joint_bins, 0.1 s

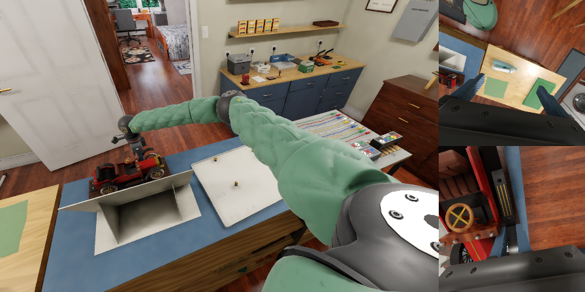R joints 78 22 -101 64 -94 71 -39, 946 -101 76, 0 0 -100, 99 -13 0, 19. L joints 36 113 -17 114 116 -101 16, 469 651 656, 0 0 -100, 0 100 0, 110. Torso joints 881. Base. Head -34 41. Camera 133 -41 788, 62 -42 -66, -56 -83 1

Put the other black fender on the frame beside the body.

128 128 128 128 128 128 128 21 128 128 128 128 128 128 128 255 128 128 128 128 128 128
